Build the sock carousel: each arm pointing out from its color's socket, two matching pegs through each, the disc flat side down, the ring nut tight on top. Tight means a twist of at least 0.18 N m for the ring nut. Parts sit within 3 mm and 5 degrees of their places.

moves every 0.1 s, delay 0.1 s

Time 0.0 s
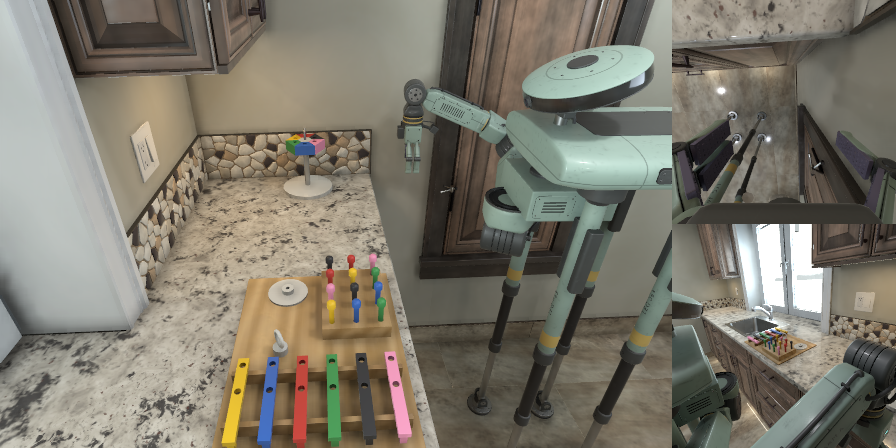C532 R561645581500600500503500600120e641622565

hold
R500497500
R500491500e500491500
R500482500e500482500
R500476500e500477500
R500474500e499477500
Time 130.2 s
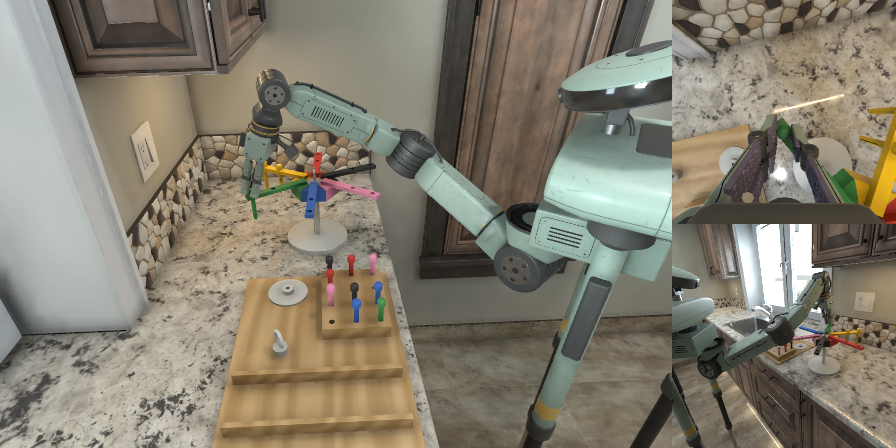C532 R448613478469595505520501598023e544598490

hold
R501499500
R504492499
R509485496
R523483489
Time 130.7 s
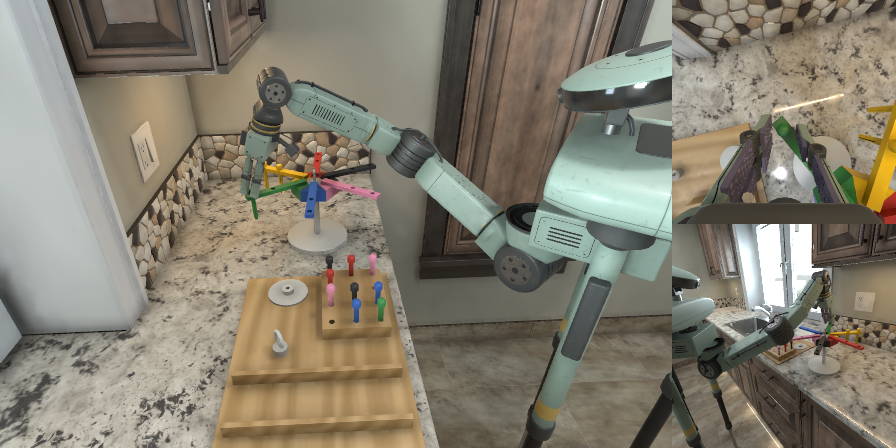C532 R450609478470595505520501598031e545597489

R536485483500499500500e522491516
R543488480500496500500e527492520
R547491477500494500500e527496521
R549497476500494499500e526500520
R550502475500493499500e524503519
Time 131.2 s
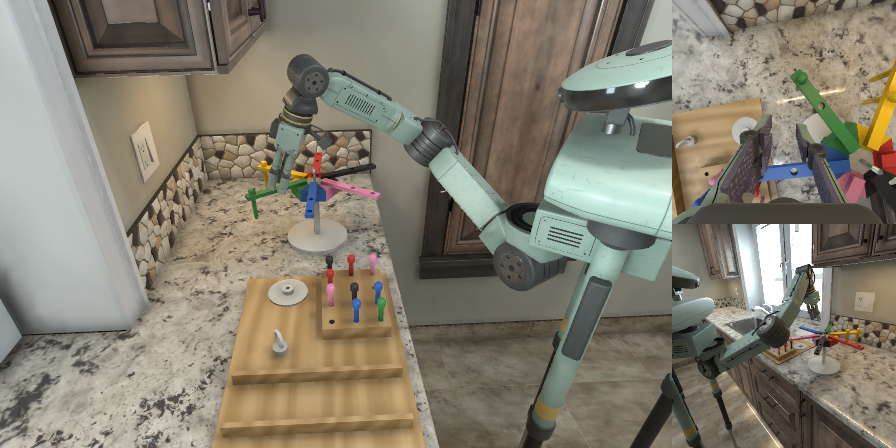C532 R472604466468595504513500599031e559594499

R548508475500493499500e521506518
R547513476499494499500e519508517
R545520476499495498500e518511516
R542526477499496498500e515513515
R538533479e513514514
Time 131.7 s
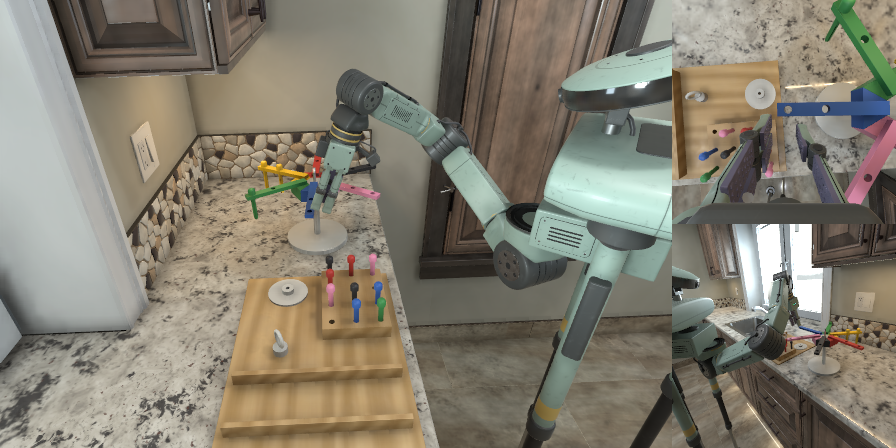C532 R496612452468595501503500600031e570598508

R533539482
R526544485
R516544490
R509539494
R503530498e503513506
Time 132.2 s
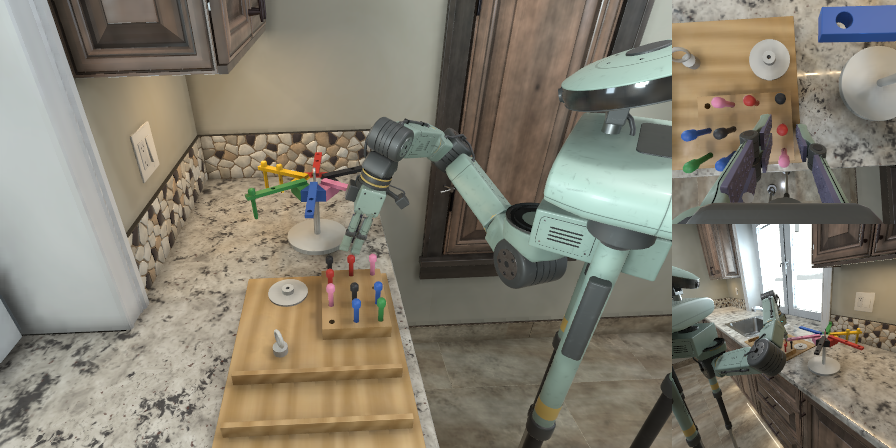C532 R507634444469595500503500600031e574608514

R501519500
R500510500500500500500
R500504500
hold
R500500500
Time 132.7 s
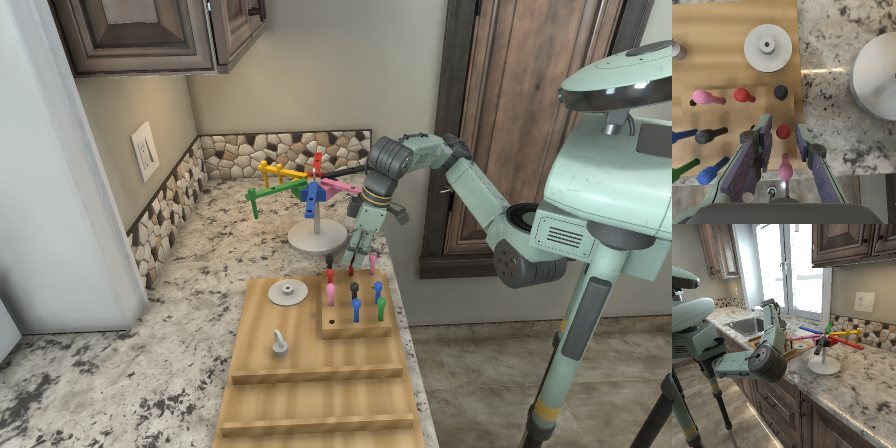C532 R508640444469595500503501600031e575610515

hold
R500500500500500500482
hold
hold
hold
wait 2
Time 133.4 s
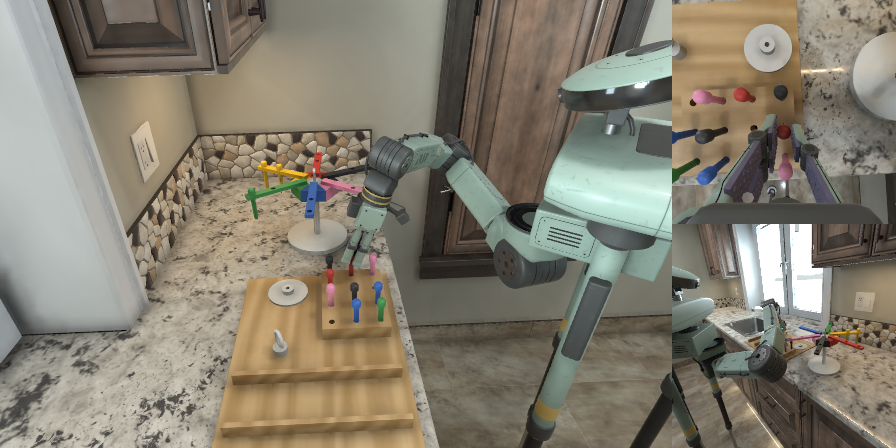C532 R508640444469595500503501600017e575611515

R500499500
R500491500500500500495
R500482500
R500478500
R500478500
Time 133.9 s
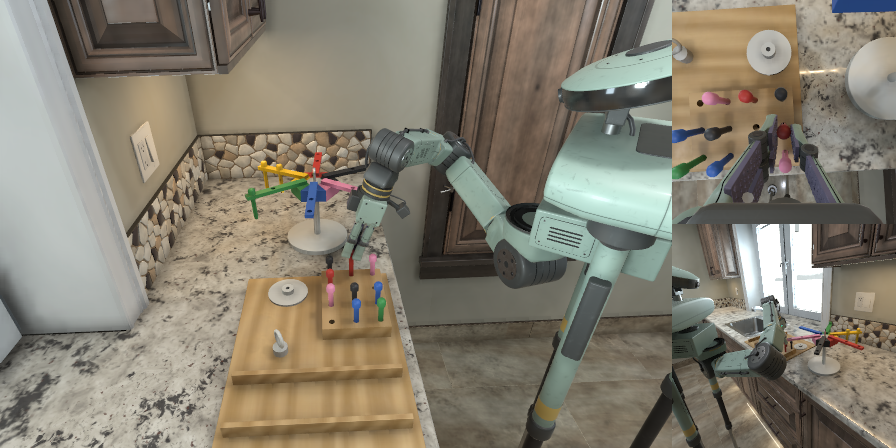C532 R508633444469595500503501600016e574608514

R500486500
hold
hold
R500500500
hold
R499495503
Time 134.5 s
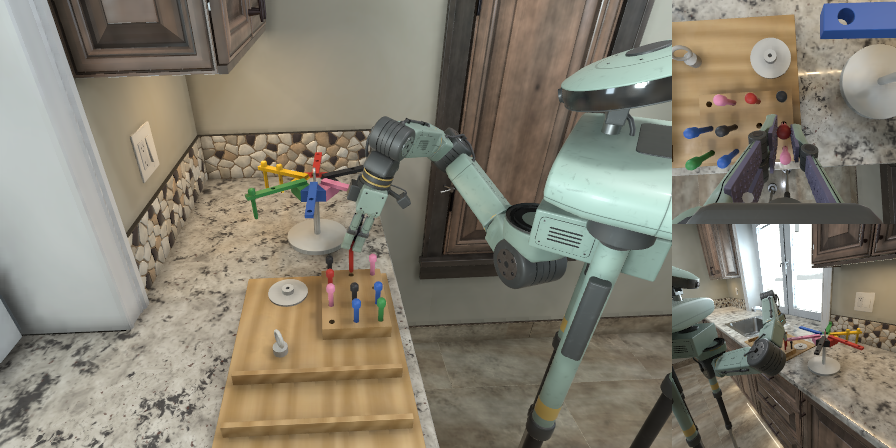C532 R508630444469595500503501600016e574606513

R498486509
R497476516e507493500
R496467522e509490499
R494461529e509490499
R492459533500500501500e508491499
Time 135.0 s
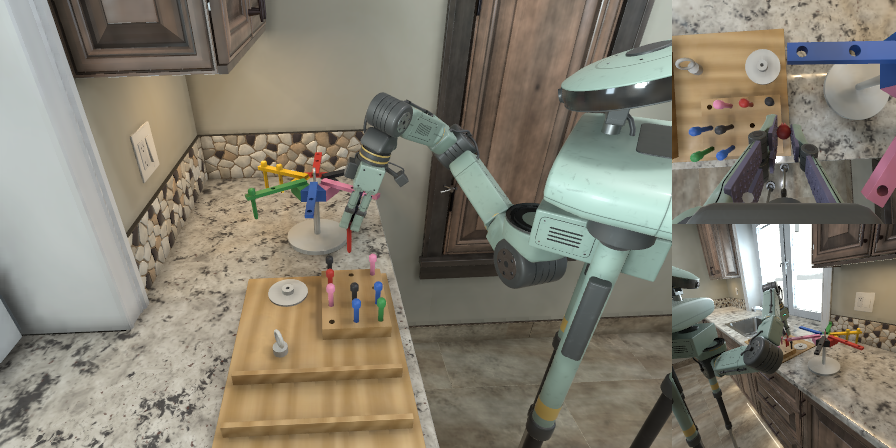C532 R506616454469595500503501600016e577603512

R492460536499500501500e507492499
R492462538e513484497
R490464540500500501500e517479495
R490468542500500502500e511484495
R489471545e504491496
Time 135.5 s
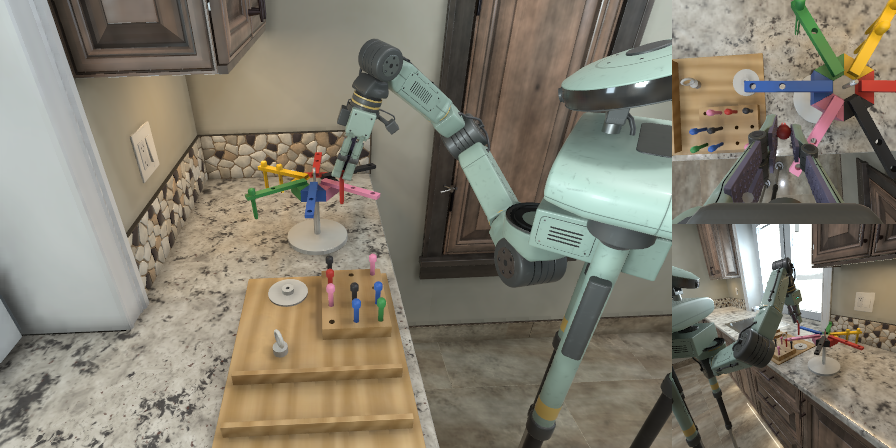C532 R502595476468595498502503600016e583595510

R487474547500501501500e498491494
R487478548500501501500
R486482551
R485488552
R485494552
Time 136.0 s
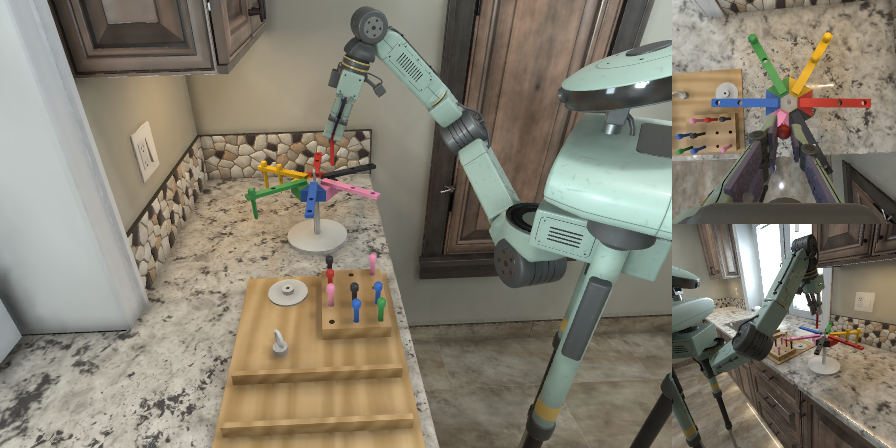C532 R497584503467594497502504600016e579591507

R484499553
R484504553e486494491
R484510552503500500500
R484514549503500499500
R486517542503501499500
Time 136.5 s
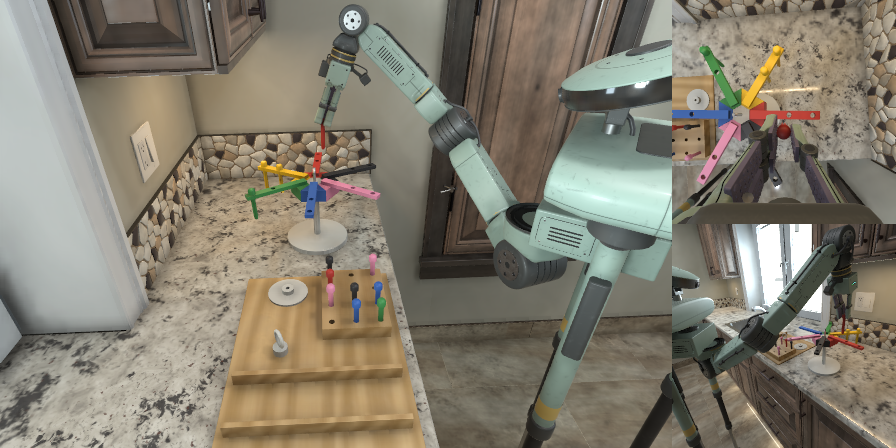C532 R490587531468595497502503600016e569589502

R488517534503501499500
R492514523
R495510511
R497507504
R499504501
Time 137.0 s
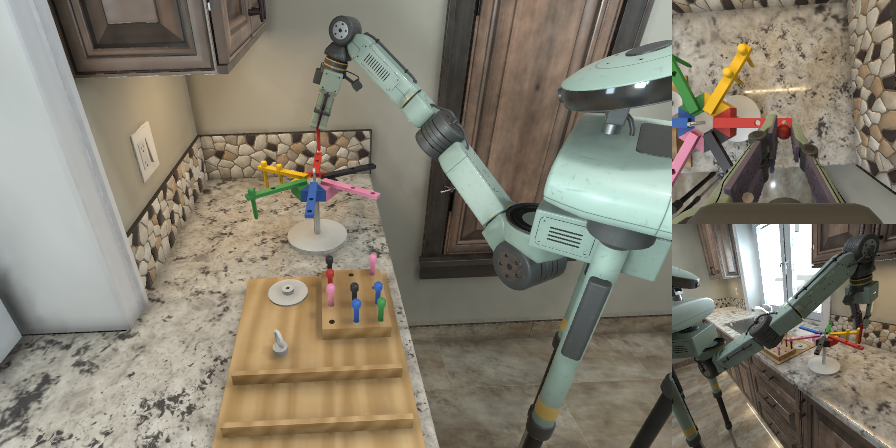C532 R487593542469595500502501600016e564591500

R499502500
hold
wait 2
R499502500
R498505500
R498508500
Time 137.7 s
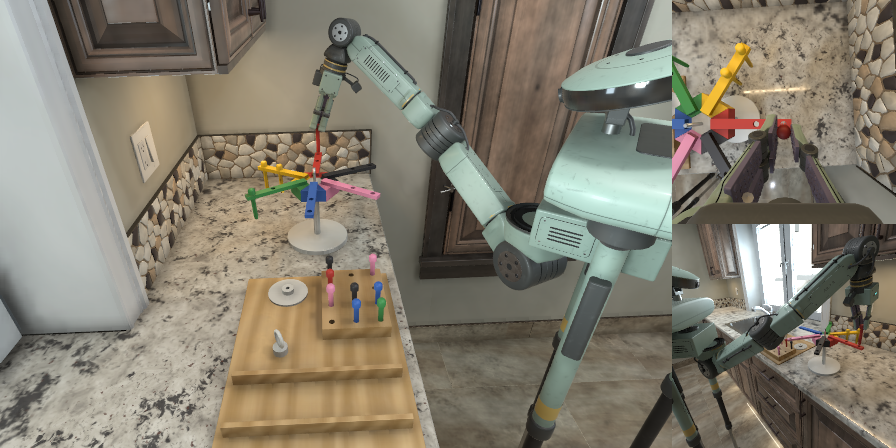C532 R486595542469595500503501600016e564592501

R500509500
R500512500499500500500
R500516500
R500519499
R500521499
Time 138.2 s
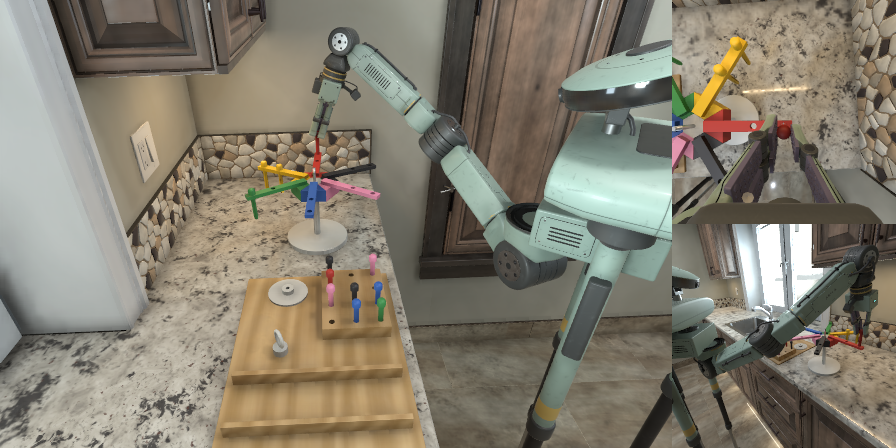C532 R486601542469595500503501600016e569598507

R500522500
R500520500
R500516500
R500511500
R500505500
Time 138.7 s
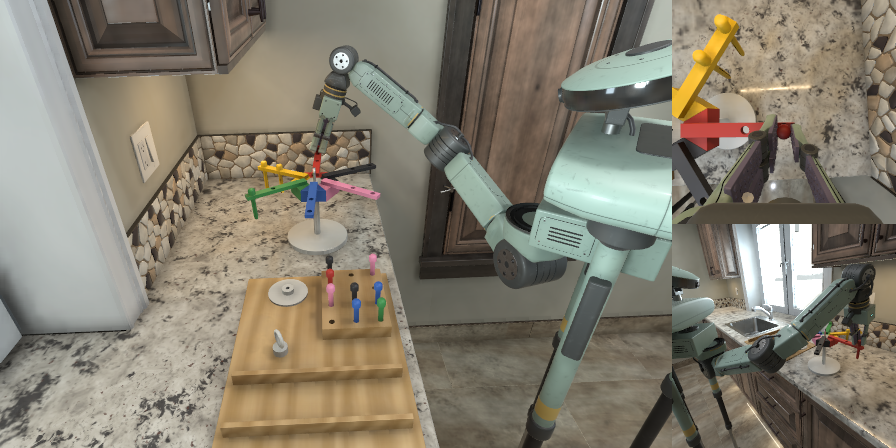C532 R486612542469595499503502600016e573606512

hold
hold
R500500499500500500514
hold
R500500500
